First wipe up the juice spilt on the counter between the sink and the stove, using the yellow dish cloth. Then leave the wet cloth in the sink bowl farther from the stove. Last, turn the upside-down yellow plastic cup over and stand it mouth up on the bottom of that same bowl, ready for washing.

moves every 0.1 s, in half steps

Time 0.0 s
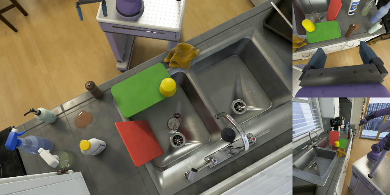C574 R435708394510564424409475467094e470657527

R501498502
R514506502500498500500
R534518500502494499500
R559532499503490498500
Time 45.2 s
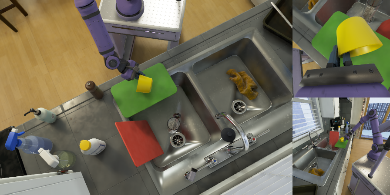C574 R484781353573564476470499405012e423673430

R502438503
R501452502
R501474502
hold
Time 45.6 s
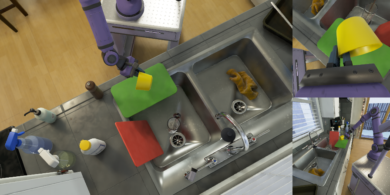C574 R484773353573565476470499405012e429668437

hold
R514498499495496504500
R529498499489492508500
R546498499479486513500
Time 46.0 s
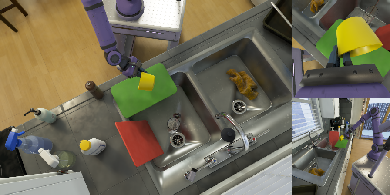C574 R488773353571566476474492404012e430667436

R558498498475482516500
R563500498473480517500
R565500497474480519500
R562498497474480519500
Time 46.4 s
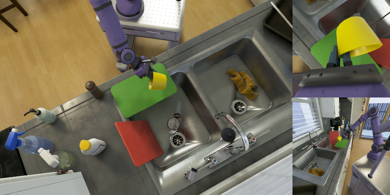C574 R501773352566570472491471405012e434667434

R562498497473480517500
R562498497473480517500
R559498496474480519500
R562498497474478519500
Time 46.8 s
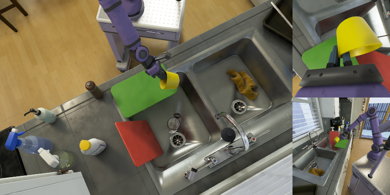C574 R514773351561573468511453413012e440668432

R561498495473478517500
R562500497473478517500
R563502498474478519500
R565502497475478520500
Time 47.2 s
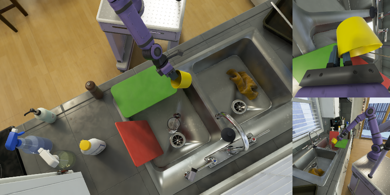C574 R528774350557574464532440427012e447669428

R566500496477478519500
R566502496477478519500
R568504498477476519500
R568504498477476519500
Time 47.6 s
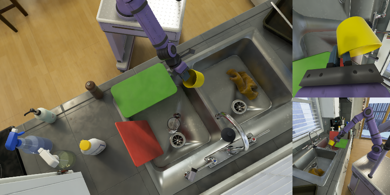C574 R542775349553575461552435445012e461669426

R568506498480476520500
R569506496481474521500
R568506498481474521500
R566508499481474521500
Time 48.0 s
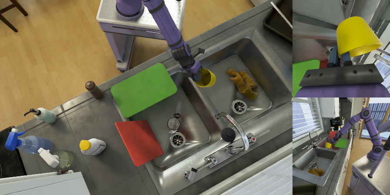C574 R557777348549577459571438467012e479670427

R566508499481474521500
R568508498482474523500
R565510497484474522500
R565510497484474522500
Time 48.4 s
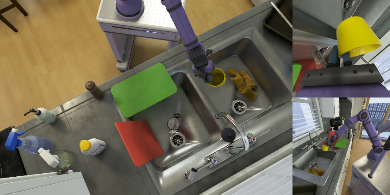C574 R571779347544579458585448490012e496674430

R565512497484474522500
R568516498484472522500
R564526496484472522500
R561542495484474522500
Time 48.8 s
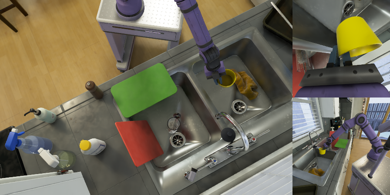C574 R586784345540581457592463514012e512680431

R555560494484474522500
R546580491485476521500
R535596490489478518500
R524606492492482516500
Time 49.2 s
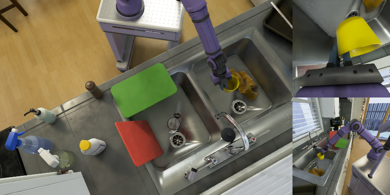C574 R595803343535583456592479533012e526693428

R512606493494486512500
R508608494495488511500
R502604493496488508500
R502594496496492505500
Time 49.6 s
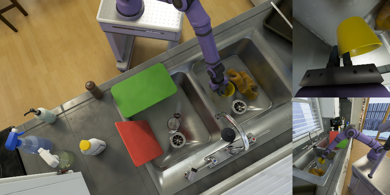C574 R597827341533584457590487542012e534709421

R499574496498496504500
R501554502
R498538501498498501500
R500518503
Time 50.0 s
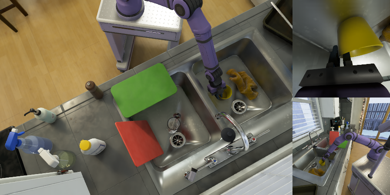C574 R597837341532584456589489544012e538719418

R498508504500500500500
hold
hold
R500504503
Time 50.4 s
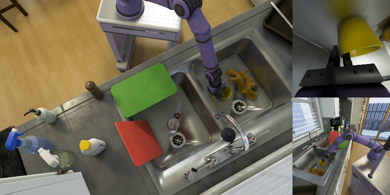C574 R597837341532584456589488544012e538719417

R500500503501500502532
hold
hold
hold
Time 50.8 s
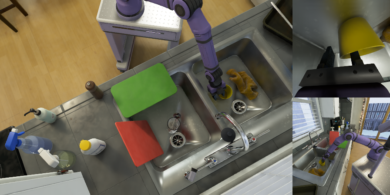C574 R597838341532584457589489544044e538719417

R498492504
R493478508
R491460511
R487434517
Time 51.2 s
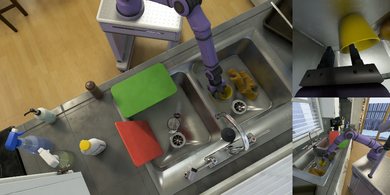C574 R596833342532584457589489544044e537715419

R485416521500500500540
R485404521500500500540
R487402517500500500540
R493398510500500500523
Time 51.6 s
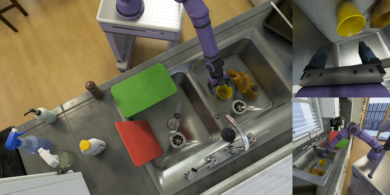C574 R593812346532584457589489544094e531700426

R495400506
R498402504
R500410503
R501426502
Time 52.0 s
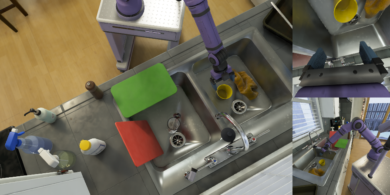C574 R593793346532584457589489544094e525689432

R500448503
R498476501500502500500
hold
R500498503
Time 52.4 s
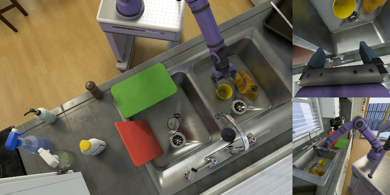C574 R593788346532584457589489543094e524687434

hold
hold
hold
hold
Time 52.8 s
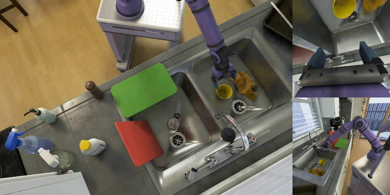C574 R593788346532584457589489543094e524687434

hold
hold
hold
hold
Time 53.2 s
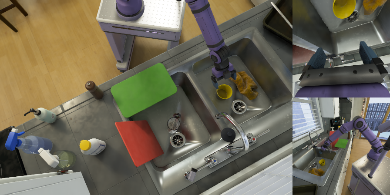C574 R593788346532584457589489543094e524687434

hold
hold
hold
hold
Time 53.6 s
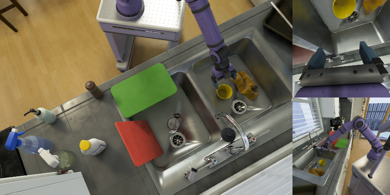C574 R593788346532584457589489543094e524687434

hold
hold
hold
hold
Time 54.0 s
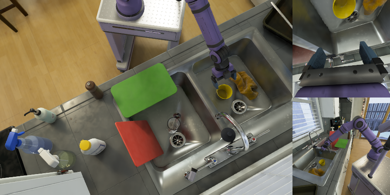C574 R593788346532584457589489543094e524687434

done
